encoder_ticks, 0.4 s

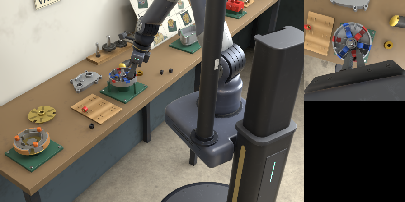R joints -20 31 113 29 22 -59, 416 173 85, 18 26 -95, 81 -59 0, 14. Torso joints 526. Base. Camera -786 745 894, 71 -39 -58, -49 -87 -1
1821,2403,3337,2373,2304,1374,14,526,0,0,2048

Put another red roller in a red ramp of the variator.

1821,2409,3338,2382,2297,1365,0,526,0,0,2048
